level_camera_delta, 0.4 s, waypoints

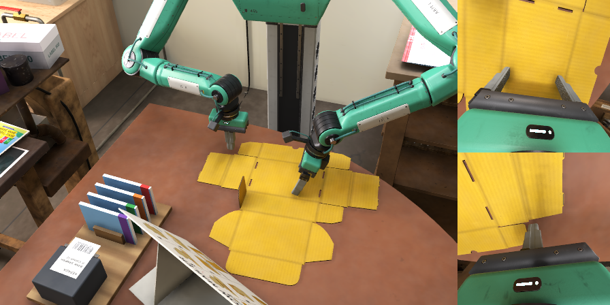R -60 978 1123, 0 100 0, -96 0 28, 0. L 139 994 980, -32 94 9, 28 0 96, 100. Base. Camera 1011, -5 67 74, 100 7 0

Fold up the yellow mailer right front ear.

R504508513501500500501 L499515501500500500501 B500500500
